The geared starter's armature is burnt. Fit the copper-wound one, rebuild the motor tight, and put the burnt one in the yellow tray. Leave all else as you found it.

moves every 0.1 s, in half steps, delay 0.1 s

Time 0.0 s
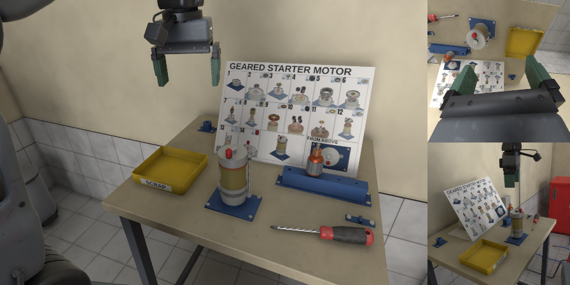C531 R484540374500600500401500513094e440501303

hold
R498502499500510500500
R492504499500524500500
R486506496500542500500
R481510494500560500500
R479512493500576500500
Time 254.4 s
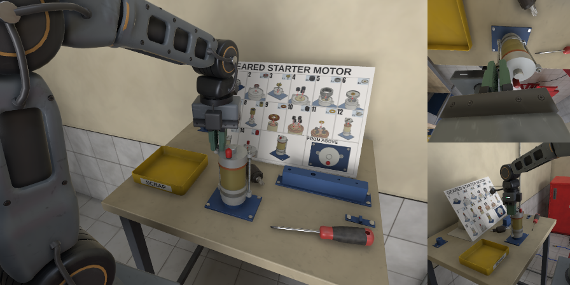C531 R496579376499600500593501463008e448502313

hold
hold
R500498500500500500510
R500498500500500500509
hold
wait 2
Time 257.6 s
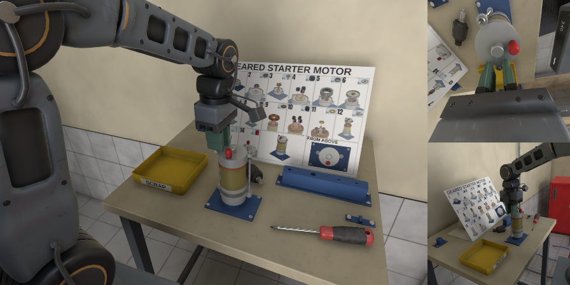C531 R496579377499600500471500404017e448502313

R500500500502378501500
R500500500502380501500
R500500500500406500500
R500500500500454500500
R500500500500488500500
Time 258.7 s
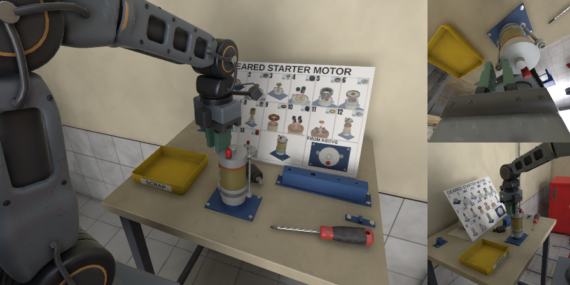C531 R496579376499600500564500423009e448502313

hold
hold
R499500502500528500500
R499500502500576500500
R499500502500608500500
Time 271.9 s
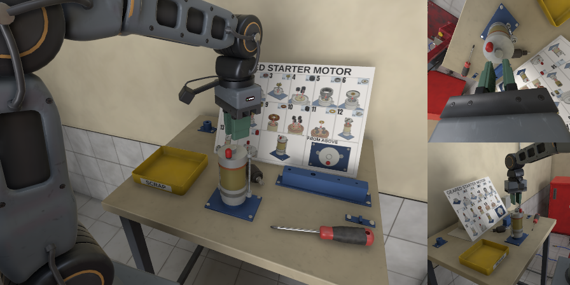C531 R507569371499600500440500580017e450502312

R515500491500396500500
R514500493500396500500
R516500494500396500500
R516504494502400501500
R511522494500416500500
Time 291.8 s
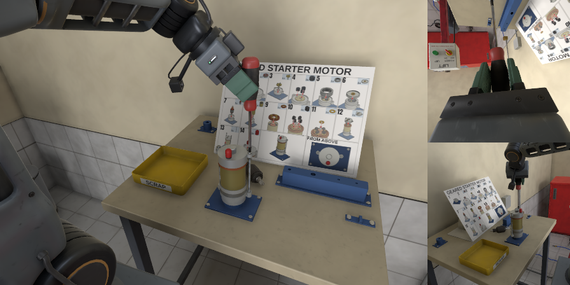C531 R513544369565575493510501600033e439501300

R499504502500538500500
R499504502500538500500
R500504500502538501500
R500504500502538501500
R500504500502540501500
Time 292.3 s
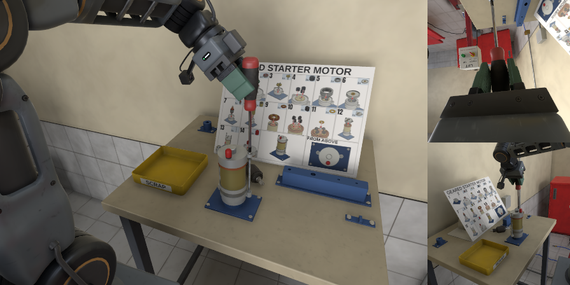C531 R513544369559575471542502591033e444501310

R502504501502540501500
R502504501502540501500
R500504500500540500500
R502504501500540500500
R502504501500540500500
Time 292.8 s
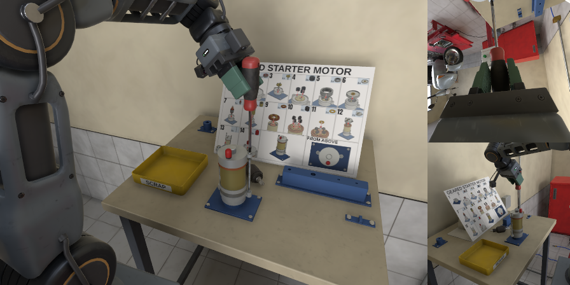C531 R513544369546575453570502571033e450503320

R500504500503542499500
R500504500501542498500
R502504501501542498500
R503504499500542500500
R503504499501538498500
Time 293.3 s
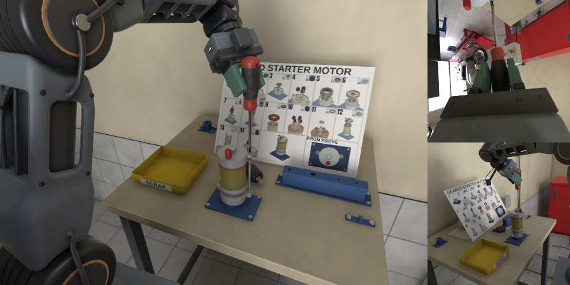C531 R513544370527575439590502543033e456507328

R501504498501526498500
hold
hold
R501502498500492500500
R501498498500482500500
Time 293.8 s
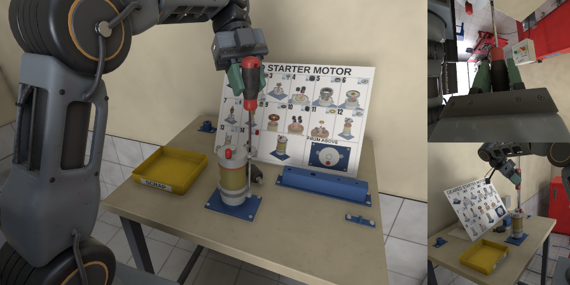C531 R513544369519575437595502531033e457507329

R500486500
R503468499502498501500
R505448498504508502500
R512446492509510504500
R530492485524494510500
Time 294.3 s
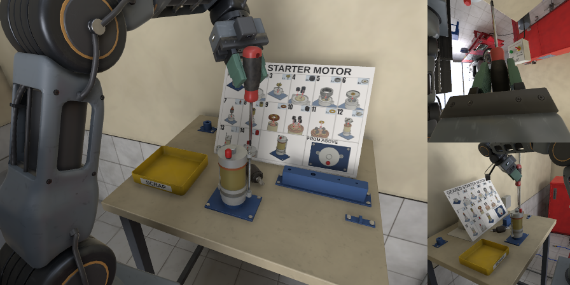C531 R514536369521577440594501534033e458507329

R550546475537478516500
R554574471543470521500
R553582472544466523500
R553584472542466524500
R551582472541468526500
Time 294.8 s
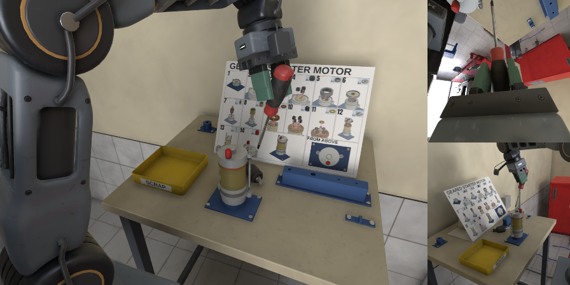C531 R527551363515595474584502555033e457504317

R548582473540468530500
R549580471536466533500
R549580471533466536500
R548578468532466537500
R546578467529466538500
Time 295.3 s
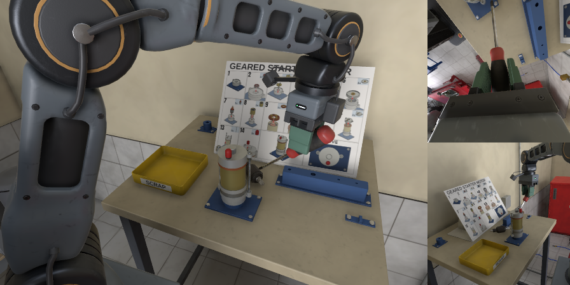C531 R540572355487599508563502578033e473509316

R544578467529466540500
R545576465525468543500
R546576463521468543500
R543576466517468542500
R538574471514472539500
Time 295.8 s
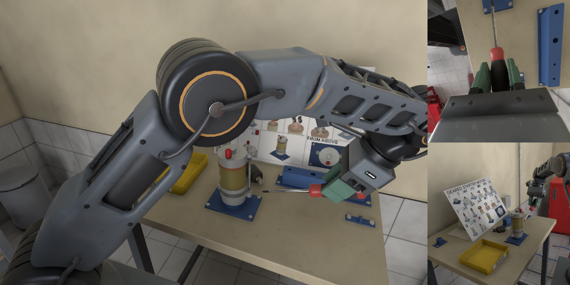C531 R552593345446582520535501593033e503533317

R526572479509482525500
R511570489503492512500
R502554496
R501540498500498500500
R500528500
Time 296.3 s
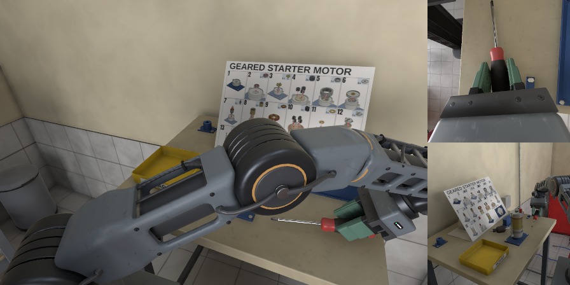C531 R557610341431570517524500597033e512551317

R499522502
R499512502
R500504500
hold
hold
R500500500500500500521
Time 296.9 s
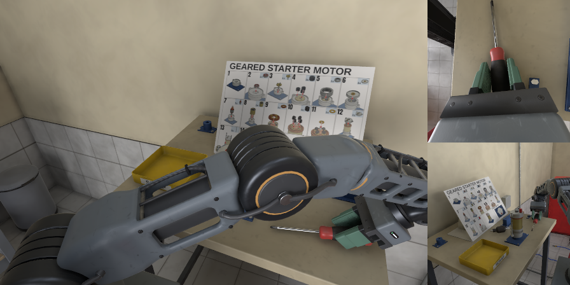C531 R557614342431570517524500597033e513552317

hold
hold
hold
hold
hold
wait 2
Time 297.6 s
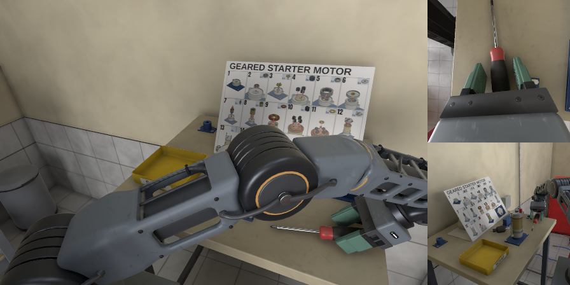C531 R557614342431570517524500597054e513552317

R500486500
R500464500
R493446510500506496500
R481442529496514490500
R464454554491526479500
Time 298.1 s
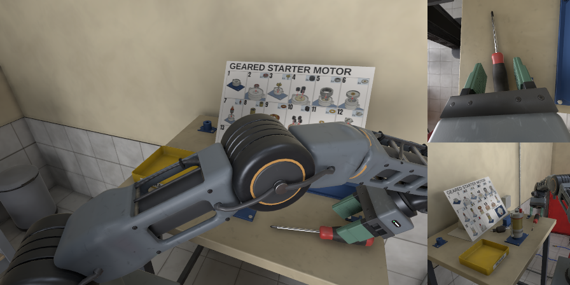C531 R555605344434573519528500596054e509543317

R448478578488536471500
R439496587485544468500
R438502589481546468500
R438500589478546469500
R438500591476546470500
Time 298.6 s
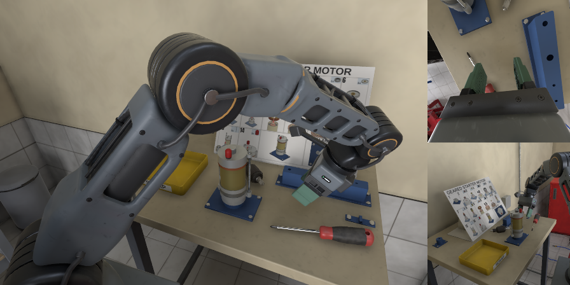C531 R540602367467591525563501578054e487519323

R437500586473546471500
R438500585472546475500
R440498581471544477500
R444498576471540481500
R455508559477532488500
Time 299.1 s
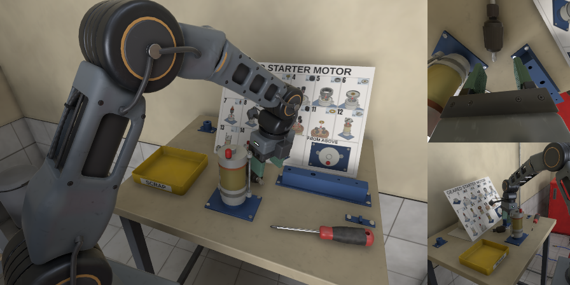C531 R523602389496600507588501547054e471514333

R472522536485522494500
R487524516494512498500
hold
R500502500500500500500
hold
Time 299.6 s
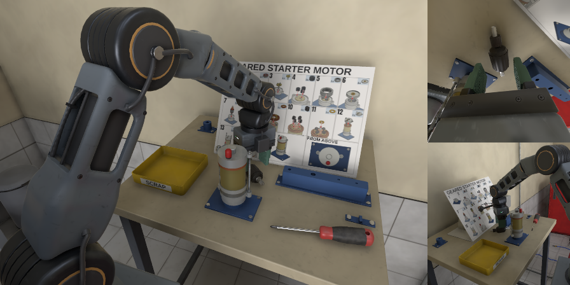C531 R519606394499600500593501537054e471516338

hold
hold
R502516501500502500500
R503532499500504500500
R503540499
R500540500
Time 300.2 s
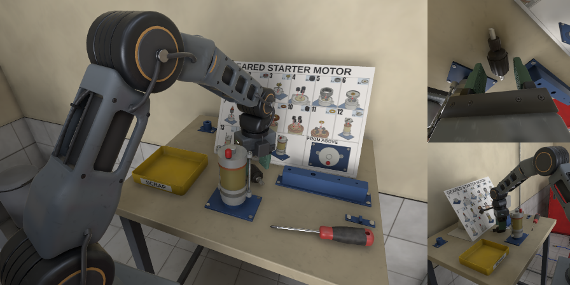C531 R520611394499600500593501536054e472517339

R498536499
R500528500
R500514500
hold
hold
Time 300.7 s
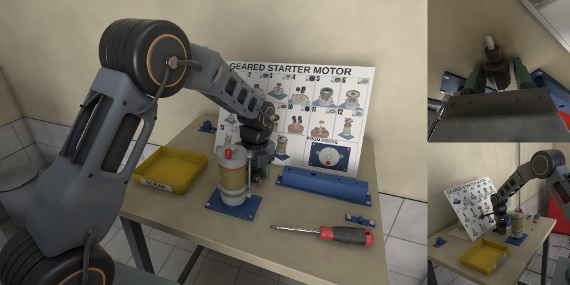C531 R519617394499600500593501536054e474519341

hold
R500500500500500500460
R500500500500500500460
R500500500500500500460
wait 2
R500500500500500500460
R500500500500500500462
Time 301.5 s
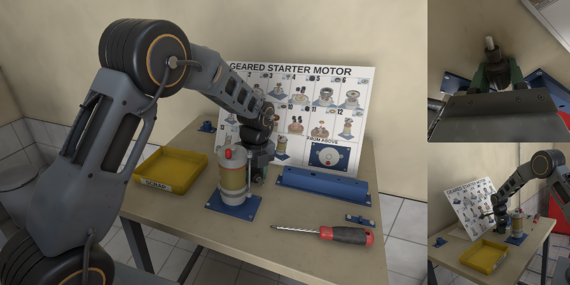C531 R519617394499600500593501536038e474519341

hold
R500490500
R500470500
R502442501
R500416500
R488406503
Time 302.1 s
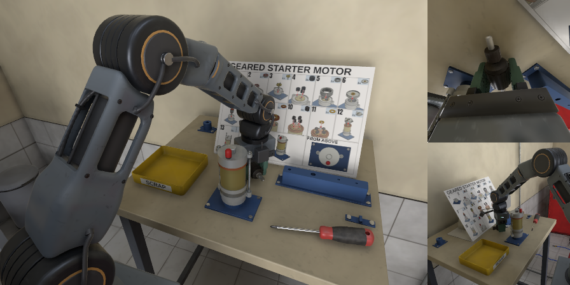C531 R520609394500600500593501536038e471516338

R466406508
R441428512
R415464516
R399492518
R394506520
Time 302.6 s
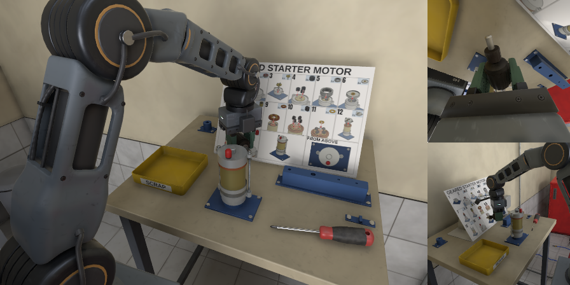C531 R505592397500600500593500536038e459509332

R396512519
R396514519
R394514520
R394514520
R403520518
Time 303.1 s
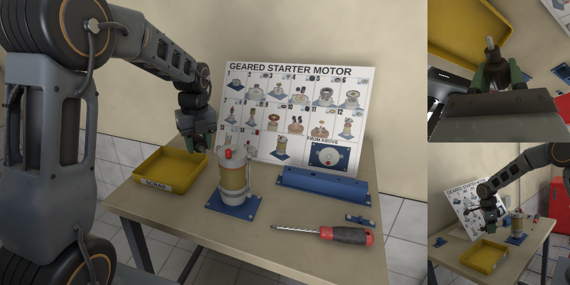C531 R476596402500600500593500536038e450507331

R415528516
R438536513
R466540508
R488532502
R498514499
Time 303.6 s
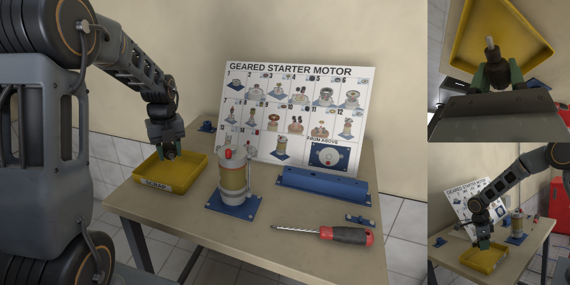C531 R460605405499600499593501536038e447508336

hold
hold
hold
R500516500
R500532500
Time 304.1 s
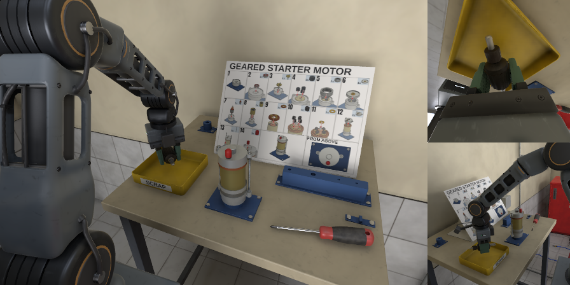C531 R460607405499600500593501536038e447509337

R500540500
R500536500
R500528500
R500516500
R500506500
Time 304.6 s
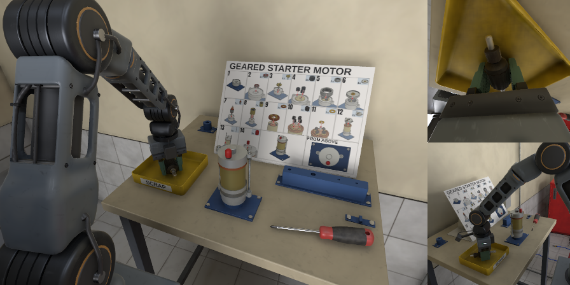C531 R460616405499600499593501536038e448511341

R500500500
hold
hold
R500500500500500500510
R500500500500500500506
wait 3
